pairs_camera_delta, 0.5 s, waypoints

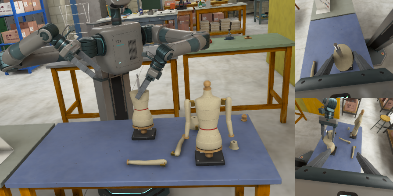R -241 -124 1313, 74 63 23, -2 36 -93, 108. L -42 -23 1503, -50 78 37, 11 -37 92, 76. Base. Camera 759, -10 -93 -36

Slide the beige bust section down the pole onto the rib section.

R: rotation rx=-0.1 ry=-0.1 rz=-0.1 | L: position x=+0 y=+0 z=+0 rotation rx=+0.1 ry=+0.0 rz=+0.1 grip=+21 | base forward=+0 left=+0 turn_left=+0.0
